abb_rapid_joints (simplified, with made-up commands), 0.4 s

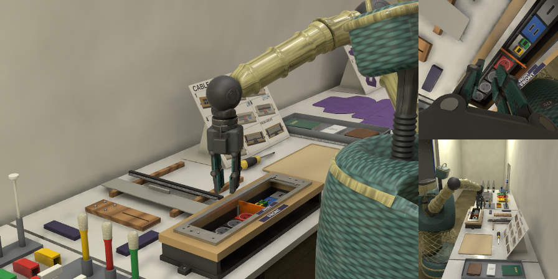R joints 136 20 70 119 129 71 -40, 497 83 132, -1 -1 -100, -82 -57 2, 27. Torso joints 366. Base. Camera -621 964 698, 77 -57 -30, -60 -80 -2
MoveAbsJ [135.8,20.2,70.0,119.4,128.9,71.1,-40.4], v10, fine, tool0;
g_MoveTo 26.8;
Set_torso [366.0];
Set_base [0.0,0.0,0.0];

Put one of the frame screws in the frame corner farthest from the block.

MoveAbsJ [128.0,14.7,71.3,107.2,124.4,74.5,-60.8], v300, fine, tool0;
Set_base [0.1,0.0,0.0];
